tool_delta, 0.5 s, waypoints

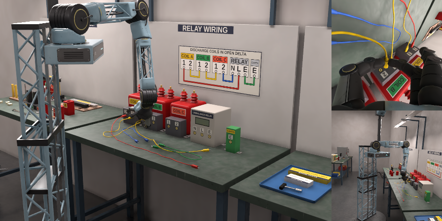R -152 666 2405, -21 69 70, -54 -67 50, 6, tips 0 -17 157, 30 95 177, 0 12 160, -30 95 176. Base. Camera 763, 0 24 97, 100 0 0

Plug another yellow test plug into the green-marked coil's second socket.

R462479545496502499494t500520487i500500500m500467473r500500500 B500500500
